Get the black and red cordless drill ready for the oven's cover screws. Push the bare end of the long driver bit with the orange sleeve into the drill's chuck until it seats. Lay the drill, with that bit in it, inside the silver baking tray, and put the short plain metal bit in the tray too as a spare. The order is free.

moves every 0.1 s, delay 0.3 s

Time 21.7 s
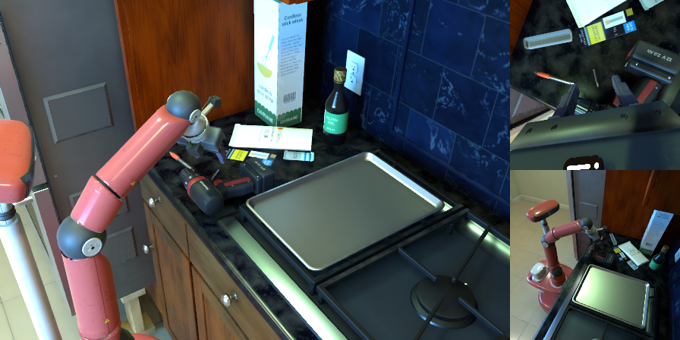C536 R466692535517587546593500464060e403690460

R504524508
R502519505501500499500
R501513503
R501509501
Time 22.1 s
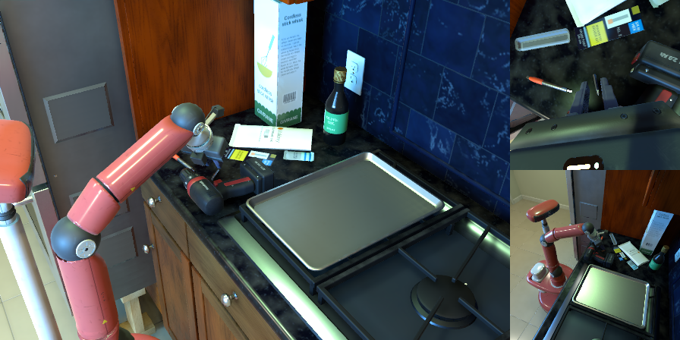C536 R468701540518585550594501465022e400690458

R501505500
R500503499
R500501499500500500478
hold
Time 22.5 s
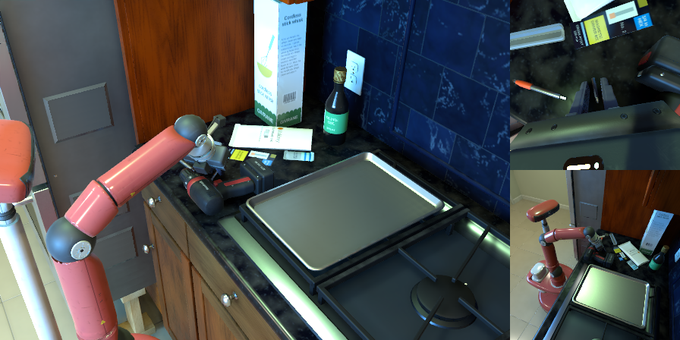C536 R469708542519584550594500465022e398690458

hold
hold
R501501499
hold
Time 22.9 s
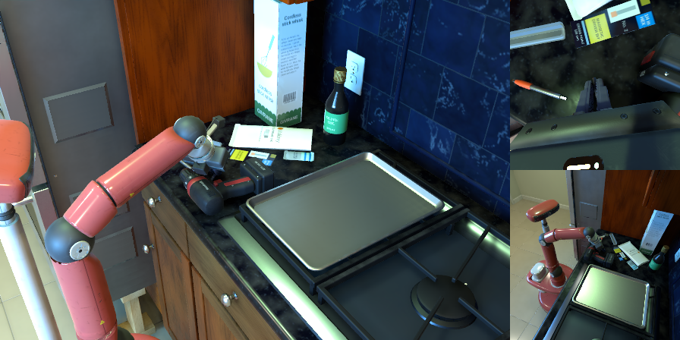C536 R468708542519584550594500466007e398690457

hold
R503491497
R507479494
R514471486
R521469479500502500500
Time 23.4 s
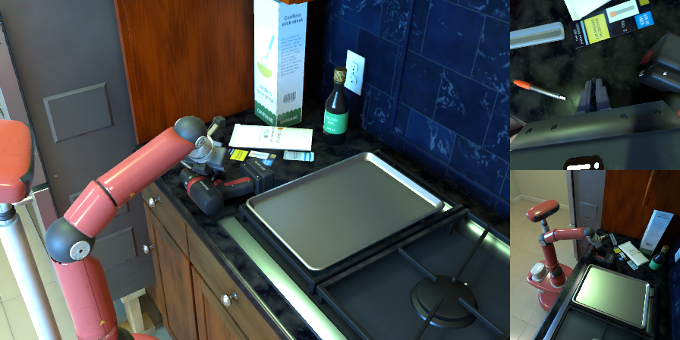C536 R468708542518585550594500465006e398690457

R528471473499507501500
R533476469498512502500
R535482468498515502500
R534486468498517501500
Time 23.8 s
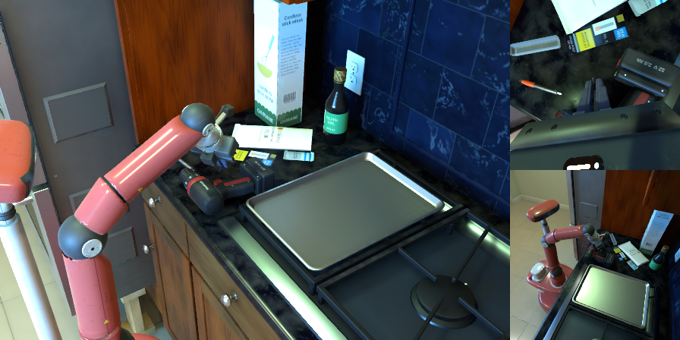C536 R476696535520585549593500463006e404690459

R533489469498517501500
R532491470498517501500
R531494472499517500500
R530495473499517499500
